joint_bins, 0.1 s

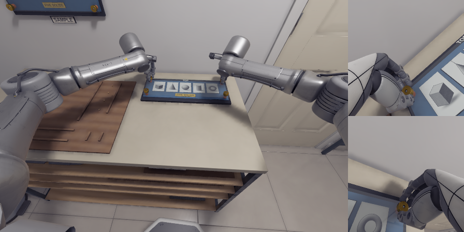R joints 74 40 -74 79 48 -71 78, 823 -175 48, 0 1 -100, 96 -28 -1, 17, tips 16 34 134, 26 68 135, 7 66 135, -11 45 64. L joints 66 47 -63 86 51 -64 51, 803 210 47, -1 1 -100, -100 9 1, 17, tips 16 -35 134, 25 -67 135, 6 -69 135, -11 -45 62. Torso joints 591. Base. Camera 135 8 507, 66 7 -75, 11 -99 0

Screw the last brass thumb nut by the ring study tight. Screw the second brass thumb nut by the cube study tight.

132 116 126 112 132 108 156 5 128 128 128 128 128 128 128 128 128 128 128 128 132 129 128 117 164 138 71 4 128 128 128 128 128 128 128 128 128 128 128 128 128 128 128 128
